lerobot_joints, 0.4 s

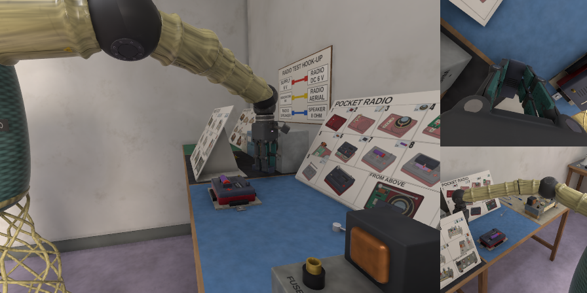R joints 97 -13 67 51 -69 -75 -74, 828 323 55, 0 0 -100, -72 -70 0, 30. Torso joints 604. Camera 755 -439 239, -11 98 -15, 99 10 -5
{"j1.pos": 96.5, "j2.pos": -13.4, "j3.pos": 67.1, "j4.pos": 51.0, "j5.pos": -69.2, "j6.pos": -75.3, "j7.pos": -73.7, "grip.pos": 27, "t1.pos": 604.3}

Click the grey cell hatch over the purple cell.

{"j1.pos": 103.9, "j2.pos": -2.1, "j3.pos": 66.2, "j4.pos": 73.6, "j5.pos": -69.0, "j6.pos": -71.5, "j7.pos": -47.6, "grip.pos": 0, "t1.pos": 604.2}
